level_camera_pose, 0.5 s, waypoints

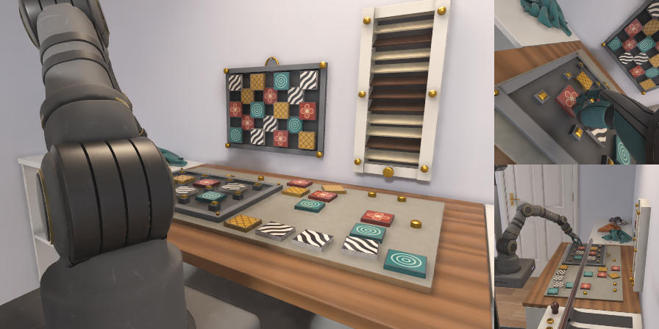R -259 221 810, -5 100 -8, 54 9 83, 0, tips 28 66 79, 25 93 101, 5 34 54. Base. Camera 270, 0 21 98, 100 1 0
R435555453495600492554509583000t500500500i500500500m500500500 B500500500

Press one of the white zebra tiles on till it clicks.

R453560441494599491554511583000i499499501m500500501
